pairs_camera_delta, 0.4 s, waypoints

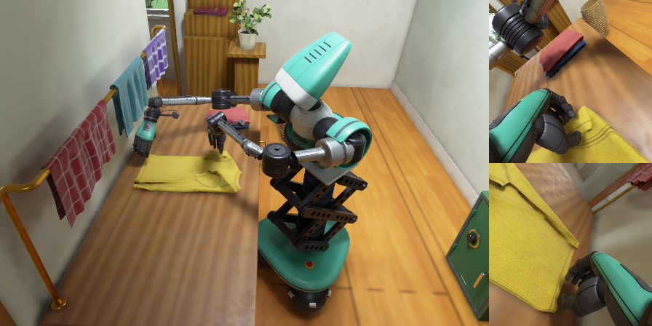R -432 -48 1553, -25 81 53, -4 54 -84, 25, tips 15 27 124, 21 67 125, 4 67 126, -13 67 122, -28 70 110. L -107 -66 1587, -2 83 55, 8 55 -83, 25, tips 15 -27 124, 21 -67 125, 4 -67 126, -13 -67 122, -28 -70 109. Base. Camera 1737, 2 -81 -59

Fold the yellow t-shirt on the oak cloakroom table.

R: position x=+0 y=+1 z=+19 rotation rx=+2.7 ry=+0.7 rz=-0.8 grip=+1 thumb thumb_x=+0 thumb_y=+0 thumb_z=+0 index index_x=+0 index_y=+0 index_z=+0 middle middle_x=+0 middle_y=+0 middle_z=+0 ring ring_x=+0 ring_y=+0 ring_z=+0 little little_x=+0 little_y=+0 little_z=+0 | L: position x=+2 y=-3 z=+23 rotation rx=+2.7 ry=+0.5 rz=+0.5 grip=+1 thumb thumb_x=+0 thumb_y=+0 thumb_z=+0 index index_x=+0 index_y=+0 index_z=+0 middle middle_x=+0 middle_y=-1 middle_z=-1 ring ring_x=+0 ring_y=+1 ring_z=+0 little little_x=+0 little_y=+0 little_z=+0 | base forward=+0 left=+0 turn_left=+0.0
